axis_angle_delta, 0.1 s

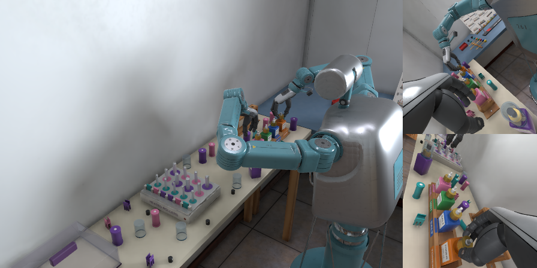R 474 -237 925, 0 0 -100, 73 68 0, 19, tips 14 29 124, 24 63 125, 6 63 125. L 457 106 998, 0 0 -100, -1 100 0, 36, tips 15 -21 124, 24 -72 126, 6 -72 125. Base. Camera -222 1298 1784, 53 -68 -50, -79 -61 -2

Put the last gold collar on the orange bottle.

right position: 0.1 0.0 -0.2; rotation: 0.00 0.00 -1.00 22.0; gripper: 0.4; thumb: 0.4 2.7 -1.0; index: -0.2 -1.3 -0.5; middle: 0.0 -1.2 -0.5
left position: 0.0 0.0 0.0; gripper: 3.6; thumb: 0.0 0.0 0.0; index: 0.0 0.0 0.0; middle: 0.0 0.0 0.0
